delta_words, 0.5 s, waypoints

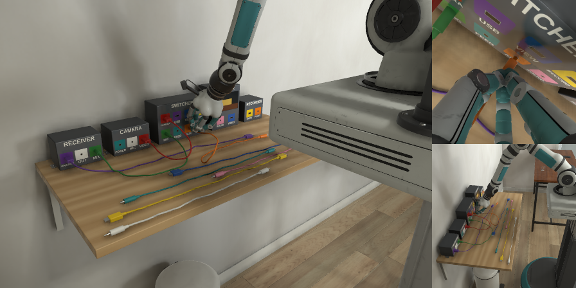R -66 364 1051, -44 83 35, 86 27 44, 1, tips 0 -5 147, 6 0 150, 2 8 151, -7 9 147, -10 -5 147. Base. Camera 1336, 0 38 93, 100 -1 0

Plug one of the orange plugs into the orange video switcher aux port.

R left 1 away 3 tipaway 0 open 44t500529477i454512459m475459458r523469465l538515464 B500500500
